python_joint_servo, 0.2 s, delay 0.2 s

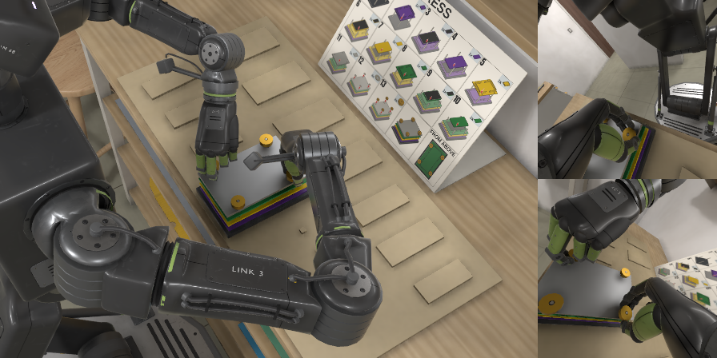R joints 76 39 -94 103 78 -43 -3, 451 -48 90, -1 0 -100, 38 92 -1, 18, tips 9 31 124, 24 63 126, 6 65 125, -10 40 60, -21 39 54. L joints 62 36 -78 107 100 -74 -64, 331 53 92, 0 0 -100, 61 79 0, 16, tips 22 -33 123, 24 -62 125, 5 -64 125, -10 -40 61, -21 -40 55. Torso joints 450. Base. Camera 3 -709 1191, 30 50 -81, 85 -52 0
right.servo_j([1.319, 0.687, -1.642, 1.806, 1.364, -0.755, -0.047])
right.gripper.move(0.018)
right.move_thumb(0.009, 0.031, 0.124)
right.move_index(0.024, 0.063, 0.126)
right.move_middle(0.006, 0.065, 0.125)
right.move_ring(-0.010, 0.040, 0.060)
right.move_little(-0.021, 0.039, 0.054)
left.servo_j([1.082, 0.630, -1.356, 1.869, 1.741, -1.290, -1.115])
left.gripper.move(0.016)
left.move_thumb(0.022, -0.033, 0.123)
left.move_index(0.024, -0.062, 0.125)
left.move_middle(0.005, -0.064, 0.125)
left.move_ring(-0.010, -0.040, 0.061)
left.move_little(-0.021, -0.040, 0.055)
torso.move(0.450)
base.move(0.000, 0.000, 0.000)

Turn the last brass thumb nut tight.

right.servo_j([0.999, 0.628, -1.315, 2.001, 0.654, -1.209, 0.845])
right.gripper.move(0.001)
right.move_thumb(0.020, 0.045, 0.119)
right.move_index(0.022, 0.055, 0.124)
right.move_middle(0.006, 0.057, 0.122)
right.move_ring(-0.010, 0.041, 0.057)
right.move_little(-0.021, 0.039, 0.053)
left.servo_j([1.190, 0.418, -1.454, 1.657, 1.859, -1.625, -1.650])
left.gripper.move(0.000)
left.move_thumb(0.011, -0.044, 0.119)
left.move_index(0.022, -0.055, 0.123)
left.move_middle(0.006, -0.058, 0.122)
left.move_ring(-0.010, -0.041, 0.057)
left.move_little(-0.021, -0.041, 0.052)
base.move(0.000, 0.000, 0.001)
